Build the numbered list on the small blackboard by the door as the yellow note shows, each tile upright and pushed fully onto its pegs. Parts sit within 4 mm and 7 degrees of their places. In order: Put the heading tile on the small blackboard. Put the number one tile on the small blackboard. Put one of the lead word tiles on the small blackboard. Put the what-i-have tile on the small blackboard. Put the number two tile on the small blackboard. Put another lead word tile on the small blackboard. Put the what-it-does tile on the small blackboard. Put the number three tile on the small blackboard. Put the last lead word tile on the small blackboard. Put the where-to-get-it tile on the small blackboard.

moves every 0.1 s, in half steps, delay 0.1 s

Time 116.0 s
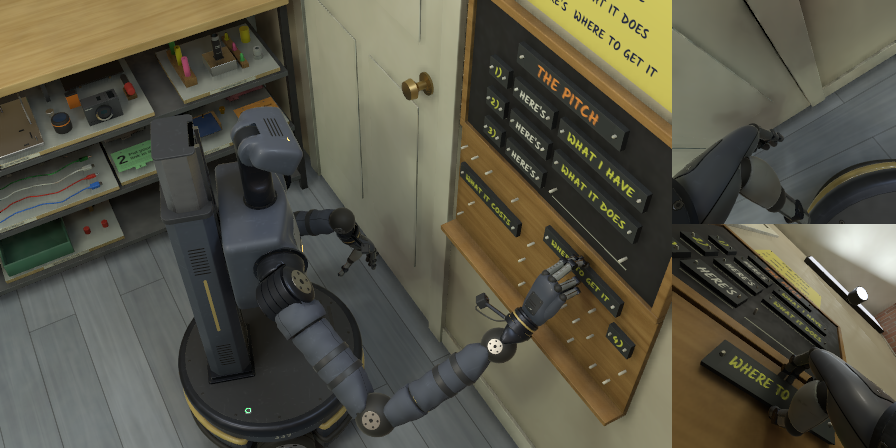C547 R606827516589499546499400499038t515520624i523573625m506573625r490540562l479540556e500895476 L489968638471594481421466449096t515512623i521394624m504394625r487393622l472396602e410936659

Rt503534488i499482495m499482493r500500497l500500498
R498500500t503532490i499483496m499483495l500500498
R492498497t503531491i499484496m499484495r500501497l500501498
R487498494t503530491i498484496l500501498
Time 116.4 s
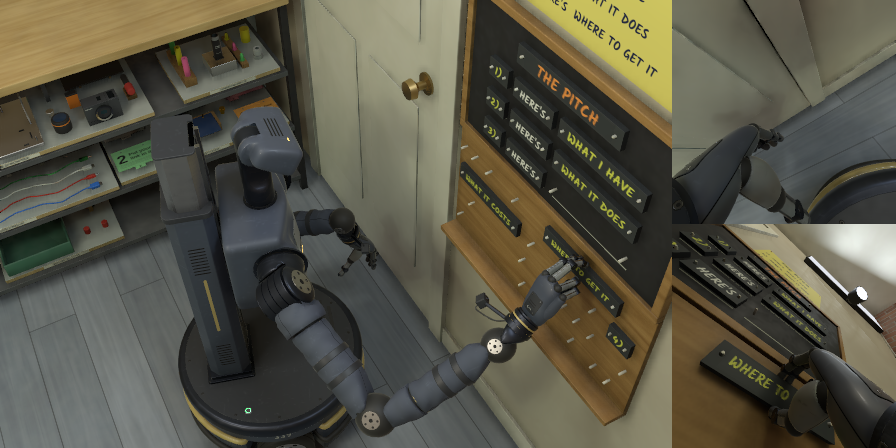C547 R605827516589499546499400499038t515520624i524573625m507573625r490540559l479540553e500895476 L489968638471594481421466449096t515512623i521394624m504394625r487393622l472396602e410936659

R481498490t502529491i498485496m499485495
R476498487t502528492r500501499l500501499
R470498486
R468490486r500502499
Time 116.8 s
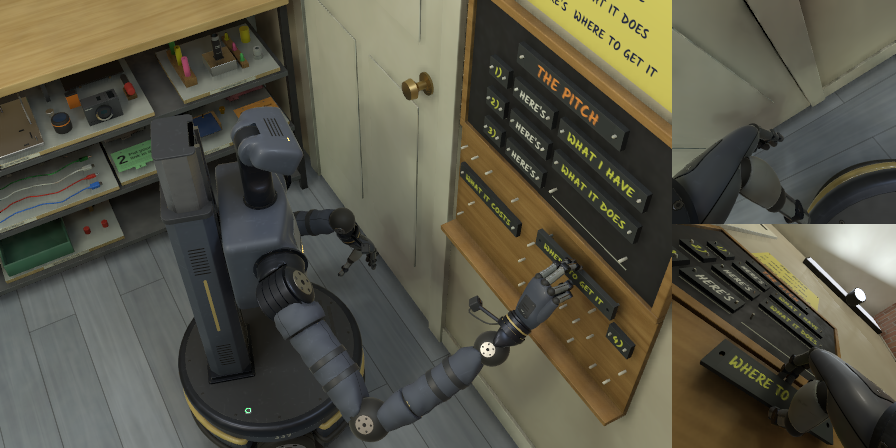C547 R601827514589499546499400499038t515519624i524572625m506573625r490541557l478541551e497896473 L489968638471594481421466449096t515512623i521394624m504394625r487393622l472396602e410936659

R471472491
R476450496
R483426503
R491412506
